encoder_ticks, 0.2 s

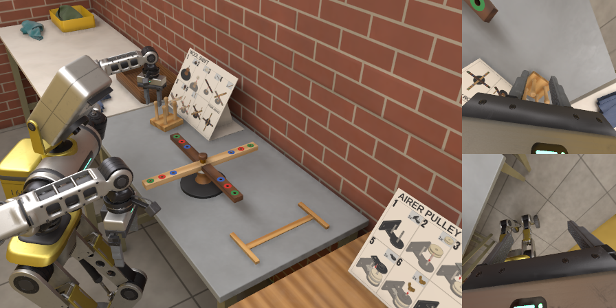R joints -9 122 34 116 -51 95 -140, 322 -297 285, 0 0 -100, 0 -100 0, 110. L joints 73 123 -66 95 100 -99 -128, 158 619 182, -1 0 -100, -97 23 0, 43. Torso joints 358. Base. Camera 645 -1078 1093, -8 83 -56, 100 10 1
1950,3440,2439,3362,1468,3128,451,110,2876,3450,1302,3130,3190,918,587,43,358,0,0,2048

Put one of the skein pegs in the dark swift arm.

1950,3440,2439,3362,1468,3128,451,110,2844,3380,1308,2970,3160,934,610,43,358,0,0,2048
